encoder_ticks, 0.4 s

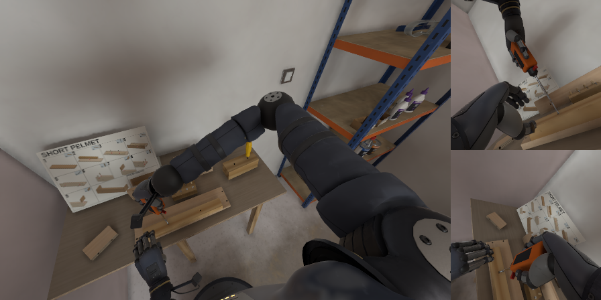R joints 88 15 -110 110 43 -53 71, 446 87 1077, 2 1 -100, 71 71 2, 36, tips 16 22 124, 22 72 125, 4 73 125, -12 72 122, -27 69 109. L joints 20 33 -99 97 -74 -99 121, 389 130 944, 84 7 -54, -53 -13 -84, 40, tips 15 -19 124, 21 -74 125, 4 -75 125, -12 -75 122, -28 -77 109. Torso joints 889. Base. Camera 124 -33 1601, 63 -28 -72, -41 -91 0
3054,2215,793,3299,2537,1449,2851,36,16,22,124,22,72,125,4,73,125,-12,72,122,-27,69,109,2270,2419,923,3156,1208,922,3421,40,15,-19,124,21,-74,125,4,-75,125,-12,-75,122,-28,-77,109,889,0,0,2048

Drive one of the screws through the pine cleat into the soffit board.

3024,2212,784,3283,2504,1456,2856,21,18,55,113,20,53,120,5,60,121,-12,67,120,-27,69,109,2270,2419,923,3156,1208,922,3421,40,15,-19,124,21,-74,125,4,-75,125,-12,-75,122,-28,-77,109,889,0,0,2048
